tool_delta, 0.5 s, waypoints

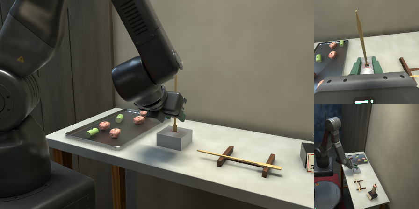R 47 250 784, 42 57 71, 86 1 -51, 30. Camera 332, 0 27 96, 100 0 0

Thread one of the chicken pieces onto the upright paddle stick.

R511435503488479515509
